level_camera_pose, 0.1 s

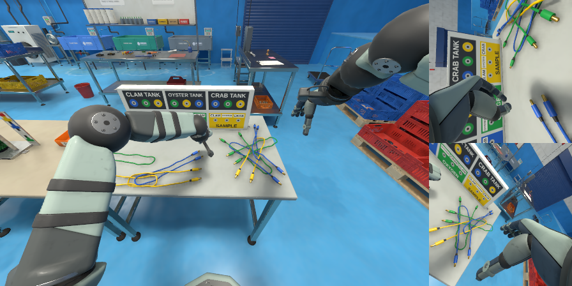R 257 240 364, 0 100 0, 12 0 99, 81, tips 13 -10 103, 18 89 104, 3 90 105, -11 90 102. L -62 457 528, -41 86 31, -56 3 -83, 0, tips 13 -30 103, 14 -48 104, 5 -36 61, -9 -34 54. Base. Head 7 41. Camera 1367, 0 66 75, 100 0 0
R564560341500600500512500599081t500500500i500500500m500500500r500500500 L484614382459586531444503417000t500500500i500500500m500500500r500500500 B500500500 E500500

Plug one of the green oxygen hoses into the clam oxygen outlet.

L486620384457583535440503420009t499506502i498492502m500500501r500500502
